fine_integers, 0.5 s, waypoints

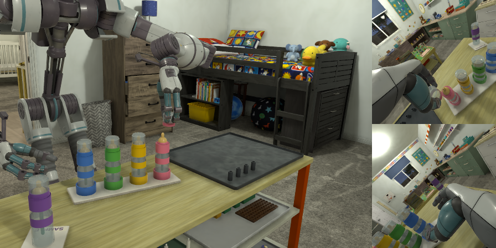R 496 -307 103, 65 72 -25, 74 -67 0, 73, tips 21 11 153, 30 105 155, 6 104 154. L 635 62 226, -1 0 -100, -90 43 1, 33, tips 22 -29 153, 30 -80 155, 6 -84 155. Base. Camera 1442 -705 509, -66 70 -27, 72 69 4
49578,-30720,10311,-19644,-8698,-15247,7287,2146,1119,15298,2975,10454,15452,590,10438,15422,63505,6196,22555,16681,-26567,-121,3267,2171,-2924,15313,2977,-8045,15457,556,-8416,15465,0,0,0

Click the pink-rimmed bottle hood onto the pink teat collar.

49561,-30686,10301,-19640,-8704,-15238,7293,2126,1084,15347,3001,10508,15451,592,10480,15422,64418,2853,21956,16581,-26666,7,1795,2275,-5528,14612,2977,-6447,14957,664,-7417,15162,-1,-1,-2
